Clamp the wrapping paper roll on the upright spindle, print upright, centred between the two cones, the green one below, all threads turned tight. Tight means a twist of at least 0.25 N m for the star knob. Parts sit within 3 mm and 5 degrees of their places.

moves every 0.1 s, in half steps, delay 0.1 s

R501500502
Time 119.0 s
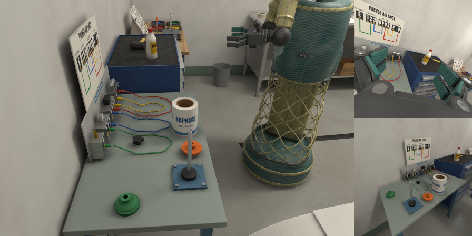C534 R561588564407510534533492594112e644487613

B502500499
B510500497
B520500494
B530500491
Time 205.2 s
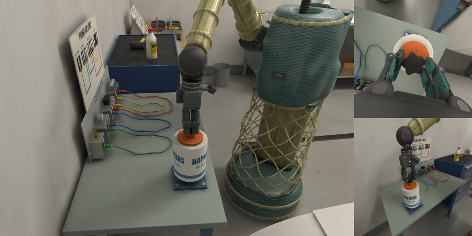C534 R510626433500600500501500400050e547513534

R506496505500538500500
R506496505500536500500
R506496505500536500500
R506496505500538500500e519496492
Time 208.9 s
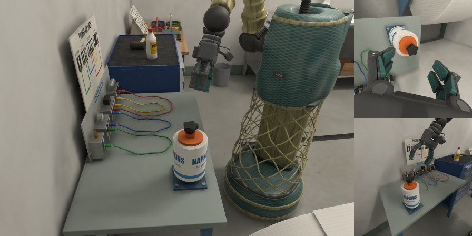C534 R518597448477587456474451417090e575483566

done
